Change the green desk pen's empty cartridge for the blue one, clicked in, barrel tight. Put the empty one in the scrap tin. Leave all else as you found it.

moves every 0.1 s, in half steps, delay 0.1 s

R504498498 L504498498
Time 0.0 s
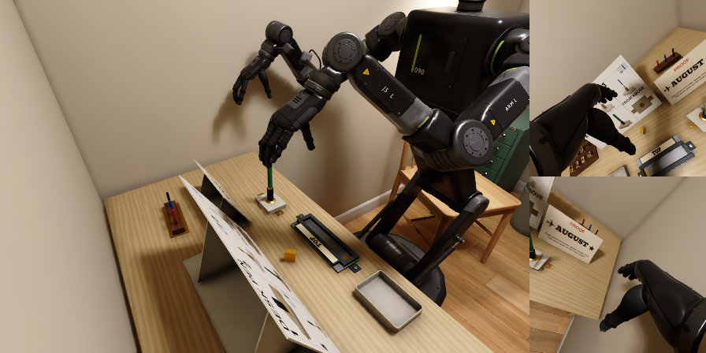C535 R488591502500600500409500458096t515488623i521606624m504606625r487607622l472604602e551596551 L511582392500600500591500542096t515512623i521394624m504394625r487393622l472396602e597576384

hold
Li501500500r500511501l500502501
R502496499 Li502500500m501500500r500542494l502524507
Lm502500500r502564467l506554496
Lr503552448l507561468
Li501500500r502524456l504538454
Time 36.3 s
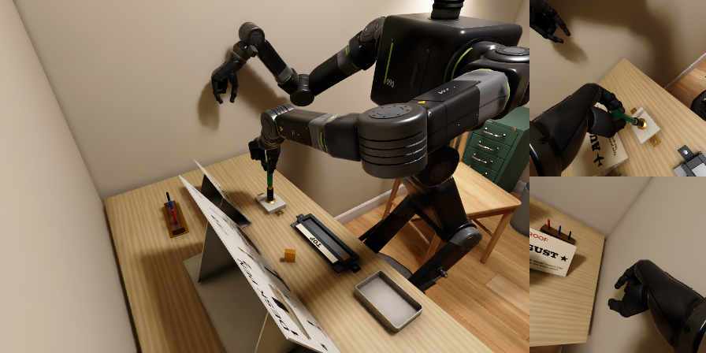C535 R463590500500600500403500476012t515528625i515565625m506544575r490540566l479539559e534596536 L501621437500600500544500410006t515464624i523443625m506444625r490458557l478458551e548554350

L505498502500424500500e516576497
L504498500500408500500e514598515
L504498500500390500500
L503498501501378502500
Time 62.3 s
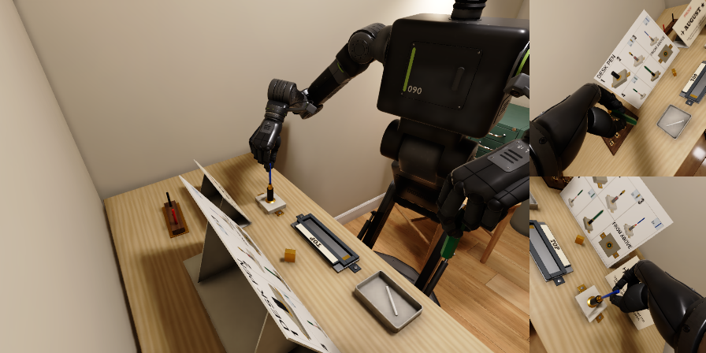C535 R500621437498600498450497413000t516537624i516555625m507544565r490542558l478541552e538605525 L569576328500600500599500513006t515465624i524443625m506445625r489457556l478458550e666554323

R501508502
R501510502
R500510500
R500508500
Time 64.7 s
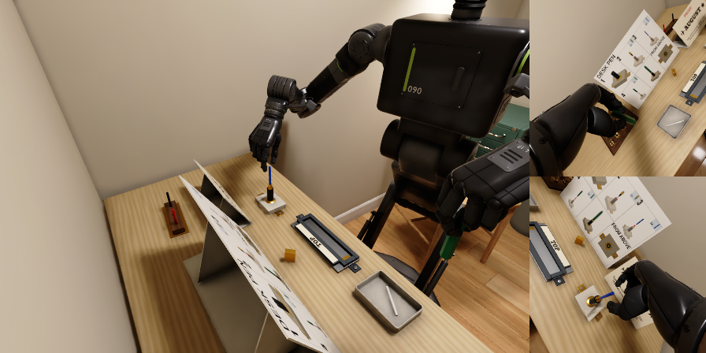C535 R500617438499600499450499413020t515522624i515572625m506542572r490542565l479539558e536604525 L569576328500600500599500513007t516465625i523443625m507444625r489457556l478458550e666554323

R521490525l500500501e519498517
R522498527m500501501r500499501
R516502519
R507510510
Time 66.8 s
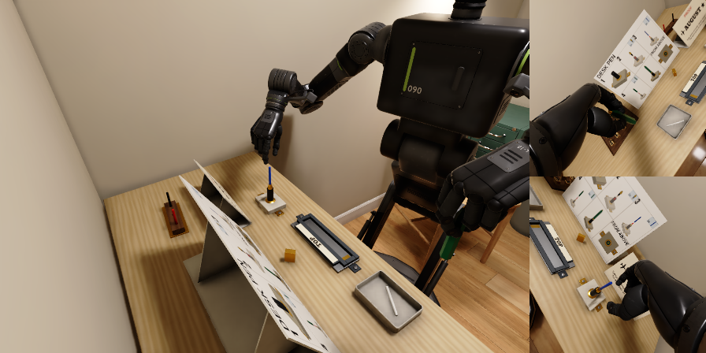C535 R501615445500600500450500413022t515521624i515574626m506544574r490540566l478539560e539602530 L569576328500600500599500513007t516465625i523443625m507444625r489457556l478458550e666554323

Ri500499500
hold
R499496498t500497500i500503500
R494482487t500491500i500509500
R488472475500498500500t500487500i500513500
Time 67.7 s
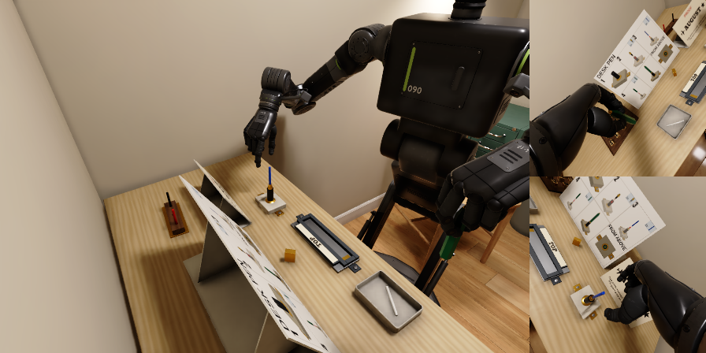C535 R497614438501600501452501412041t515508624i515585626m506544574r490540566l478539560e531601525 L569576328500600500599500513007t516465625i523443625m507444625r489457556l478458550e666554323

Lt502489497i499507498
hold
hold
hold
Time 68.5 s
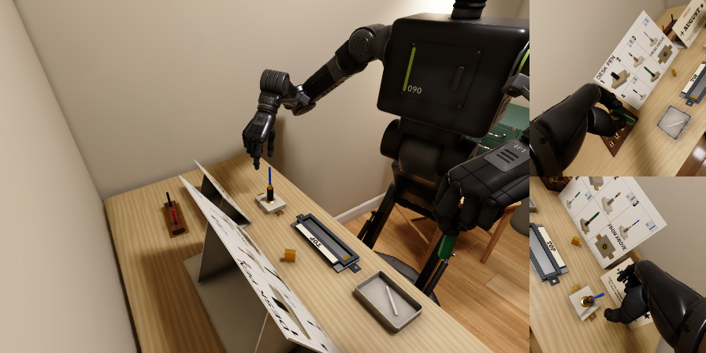C535 R496614439500600500451500413041t515508624i515585626m506544574r490540566l478539560e531601524 L567576328500600500599500512006t516465625i524442626m507444625r489457556l478458550e665554323

B504494451
B506492439
B507491431
B507491426
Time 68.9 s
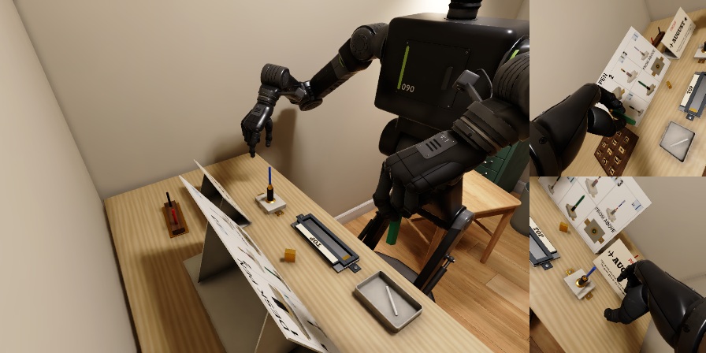C535 R493614457500600500438500421041t515508624i515585626m506544574r490540566l478539560e539601535 L547576337500600500600500497006t516464625i524442626m507444625r489457556l478458550e646554318

B507491423
B506491424
B506491430
B506492438
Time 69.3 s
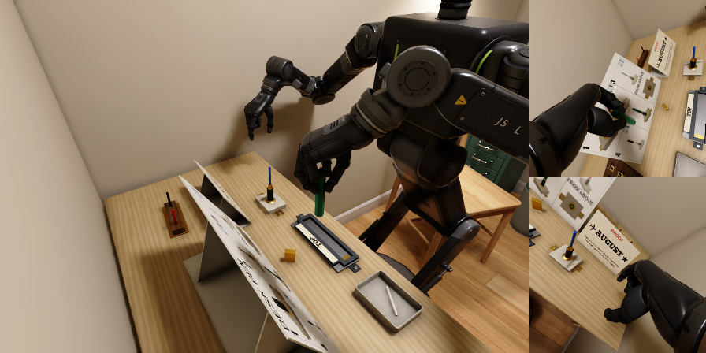C535 R494614485501600500423501436041t515508624i515585626m506544574r490540566l478539560e555601550 L520576356500600500597500475006t516465625i524442626m507444625r489457556l478458550e613554315

B505494451
B503496463
B502498478
R505496497501500502500
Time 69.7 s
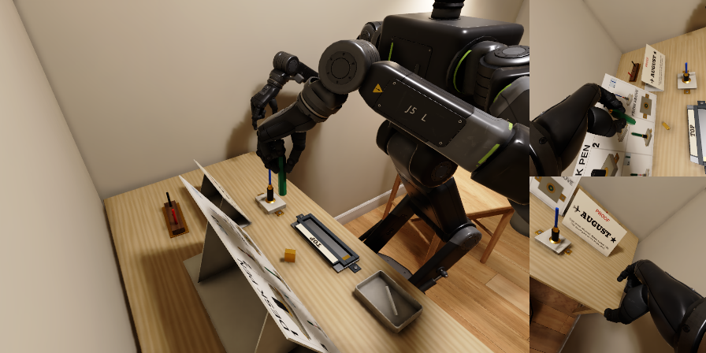C535 R497615501501600500415500447041t515508624i515585626m506544574r490540566l478539560e569601559 L506576370501600500593499462006t516465625i524442626m507444625r489457556l478458550e590554318

hold
hold
R500500500
hold
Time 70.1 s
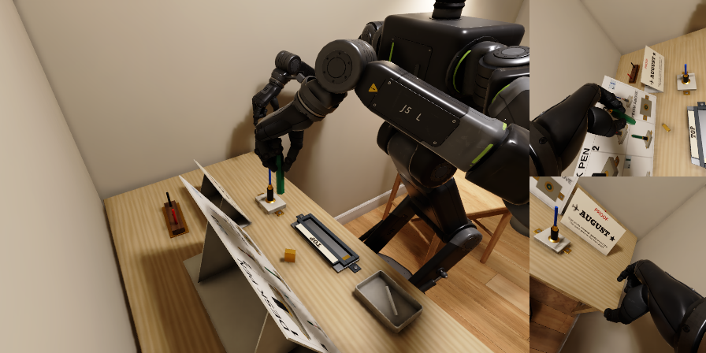C535 R498614501500600500415500448041t515508624i515585626m506544574r490540566l478539560e570601559 L506576370500600500592500462006t516465625i524442626m507444625r489457556l478458550e588554318

hold
R500498500
hold
hold
L498506528500492500500
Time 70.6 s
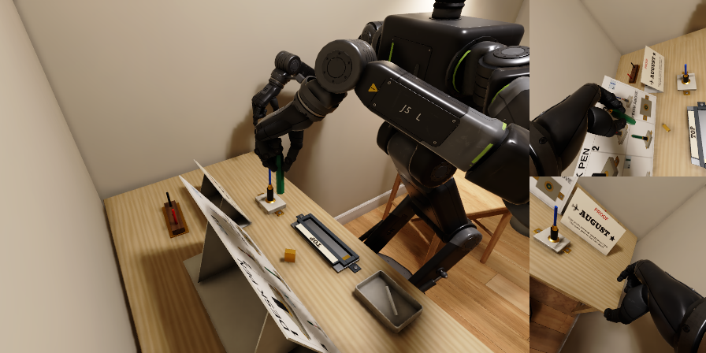C535 R497614502500600500415500448041t515508624i515585626m506544574r490540566l478539560e570602559 L506576371500600500592500462006t516465625i524442626m507444625r489457556l478458550e588554318

L497516557500482500500
L494524588501472502500
L492528602501466502500t502489496i498509496m499504499
L492532611501464502500t502487495i498510496
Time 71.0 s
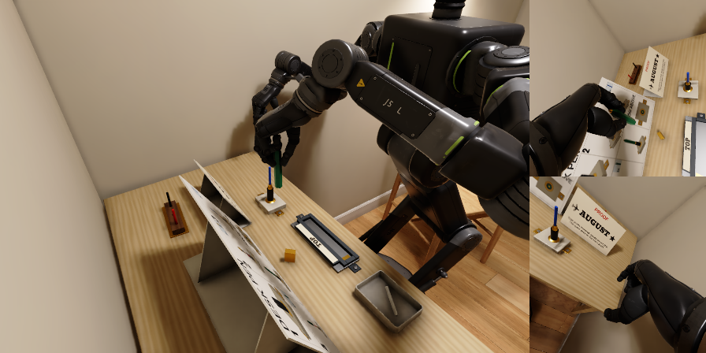C535 R497614501500600500415500448041t515508624i515585626m506544574r490540566l478539560e570602559 L505580382500600500597500474006t516465625i524442626m507444625r489457556l478458550e582556321

L493534614500464500500
L493534614501462502500
L492532613501462502500e401516590
L492532613501462502500e405514602
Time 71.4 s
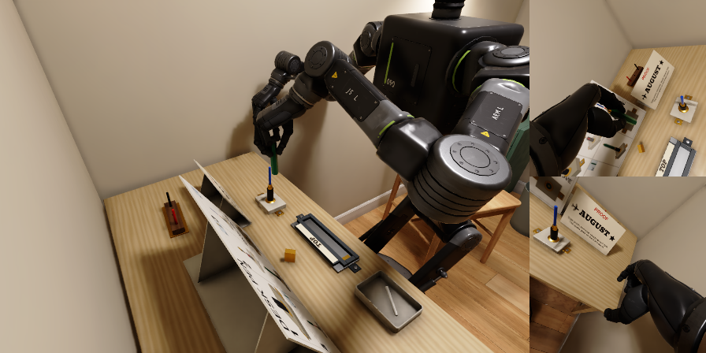C535 R497614502500600500415500448041t515508624i515585626m506544574r490540566l478539560e570601559 L503587404499600500600501499006t516464624i524443625m506445625r489457556l478458550e564560333

L492532613501464502500e412514612
L492532608501464502500e423514617
L493532601500466500500e433490610
L496532584500470500500e448468590
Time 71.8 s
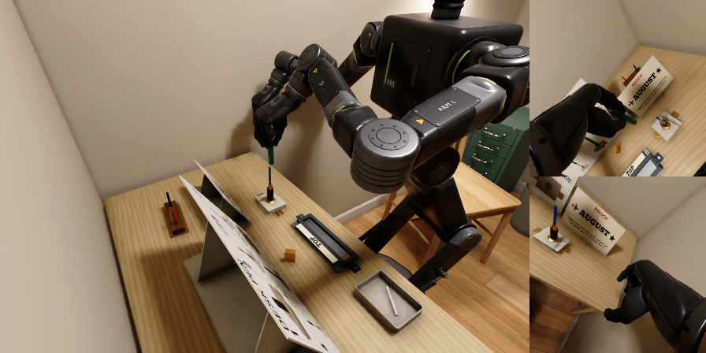C535 R497614502500600500415500448041t515508624i515585626m506544574r490540566l478539560e570602559 L502593426498600500597501523006t516464624i524443625m506445625r489457556l478458550e547563353

L497534562501476502500e463462569
L500534536501482502500e479474544
L500532513501488502500e490492525
L503520501500492500500t501492498i498507498m500502500e496500511
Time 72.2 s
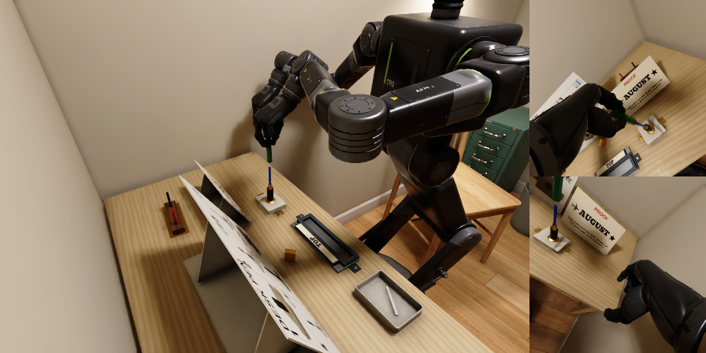C535 R497614502500600500415500448041t515508624i515585626m506544574r490540566l478539560e570602559 L501600437498600500592502538006t516464624i524443625m506445625r489457556l478458550e539557368

hold
L502498499m500502499
hold
hold
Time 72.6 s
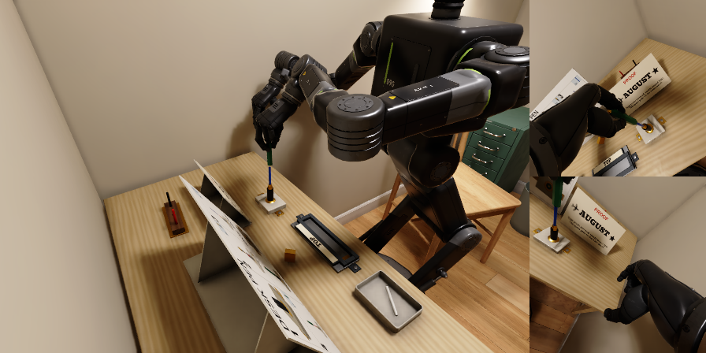C535 R497614502500600500415500448041t515508624i515585626m506544574r490540566l478539560e570602559 L501602437498600500591502541006t516465624i524443626m506445626r489457556l478458550e539557369

hold
hold
L502498495
hold
hold
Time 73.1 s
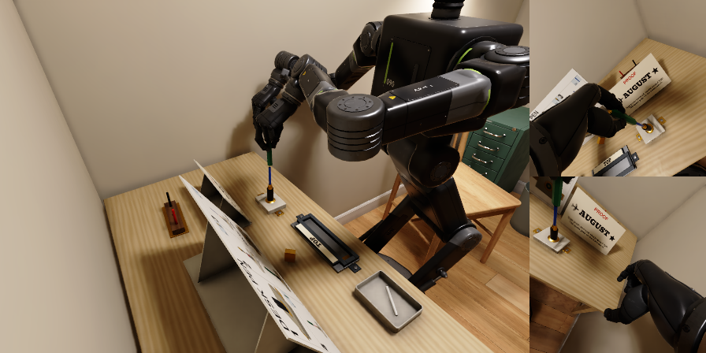C535 R497614502500600500415500448041t515508624i515585626m506544574r490540566l478539560e570602559 L501602437498600500591502540006t516465624i524443626m506445625r489457556l478458550e539557369

hold
L504502498499500503500
L506504499496500506500
L506508499
L504510498
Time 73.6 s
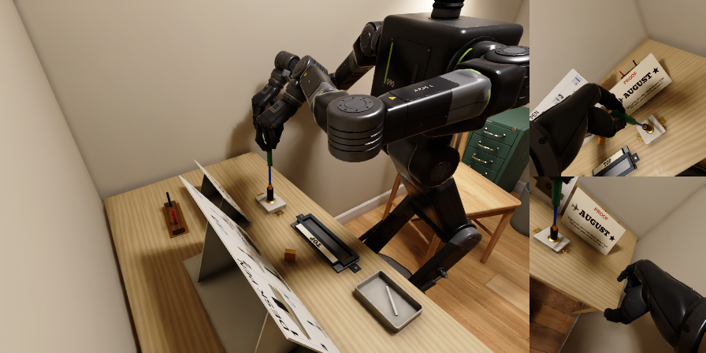C535 R497614502500600500415500448041t515508624i515585626m506544574r490540566l478539560e570602559 L501603437496600499591504540006t516465624i524443626m506445626r489457556l478458550e539557369

L502512499501500502500
L501512497
L501508497
hold
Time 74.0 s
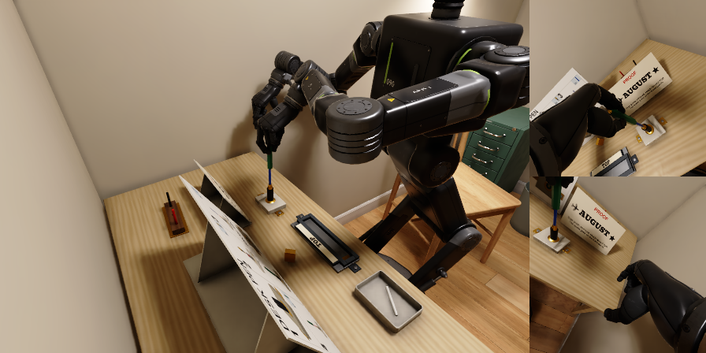C535 R497614502500600500415500448041t515508624i515585626m506544574r490540566l478539560e570602559 L501605437495600498591506540006t516465624i524443626m506445625r489457556l478458550e539559369

hold
L502498499
hold
L502512499
L502536499
L502554499
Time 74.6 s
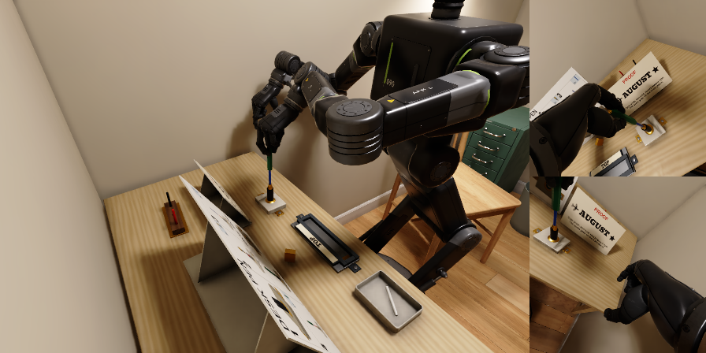C535 R497614502500600500415500448041t515508624i515585626m506544574r490540566l478539560e570602559 L501606437495600498591506540006t516465624i524443626m506445625r489457556l478458550e539560369

L502560499
L501550497e505522502
L502536499
L501522497
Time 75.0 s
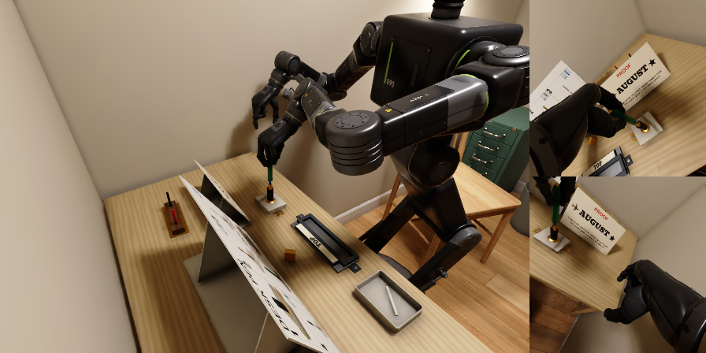C535 R497614502500600500415500448041t515508624i515585626m506544574r490540566l478539560e570602559 L501617437495600498591505540006t516465624i524443626m506445625r489457556l478458550e541565370

L504516498
L501508497501502497500
L500502500503502492500
L498498501504524489500
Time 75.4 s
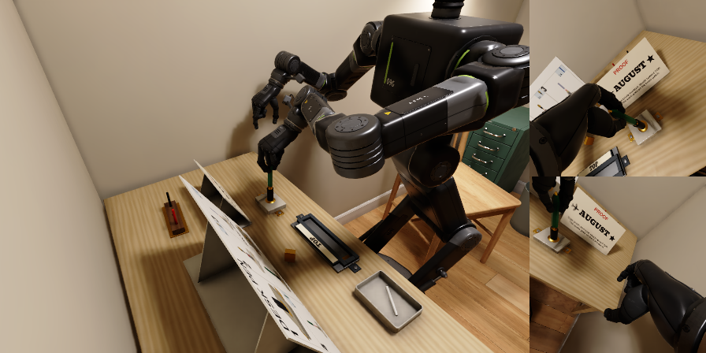C535 R497614502500600500415500448041t515508624i515585626m506544574r490540566l478539560e570601559 L501621437495600498592505540006t516465624i524442626m506444626r489457556l478458550e541567370

L499498498503566492500e515476444
L501498497501602497500
L504498498500620500500e534462410
L504498498501616502500t500490497i499508497
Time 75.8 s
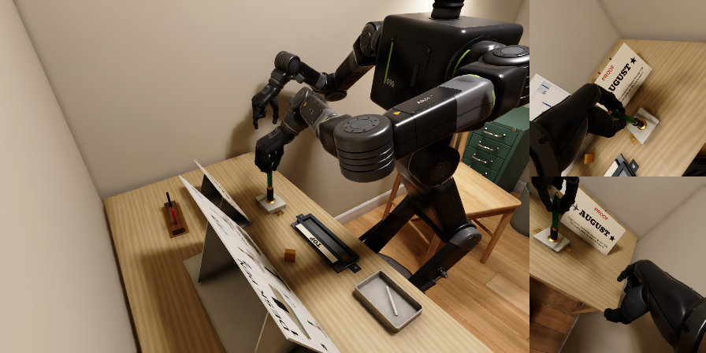C535 R497614502500600500415500448041t515508624i515585626m506544574r490540566l478539560e570602559 L501621437501600500600500505006t516465624i524443626m506444625r489457556l478458550e544563361

L504500498502606499500t501489496m500503499e520448450
L504500498502596499500t501488496i498509496e508438471
L504498498502584499500m500504498
L504498498502574499500
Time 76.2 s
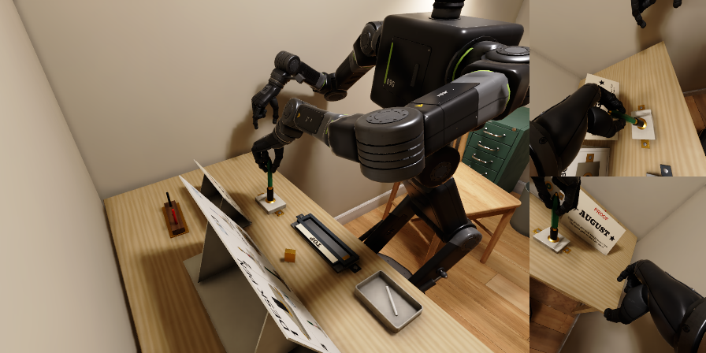C535 R497614502500600500415500448041t515508624i515585626m506544574r490540566l478539560e570601559 L501621437500600499577499436006t515464624i524443625m506444626r489457556l478458550e548554350

L503498496502570499500
L503498496500570500500
L502498499501574502500e499558512
L502498499500576500500e498584523
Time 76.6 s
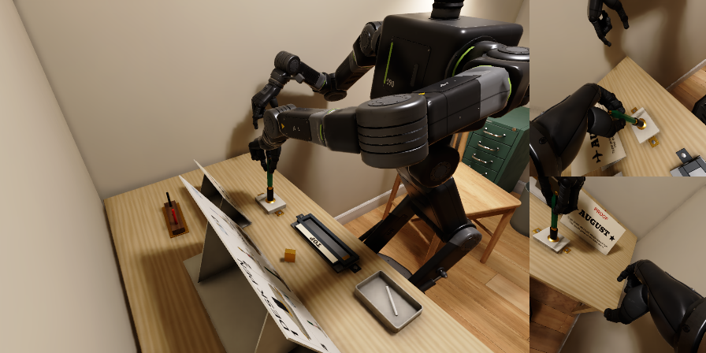C535 R497614502500600500415500448041t515508624i515585626m506544574r490540566l478539560e570602559 L501621437500600500539499408006t515464624i524443625m506444625r489457556l478458550e547550350

L504498498502584499500e492582539
L503498496500600500500
L504498498500614500500
L504498498500620500500
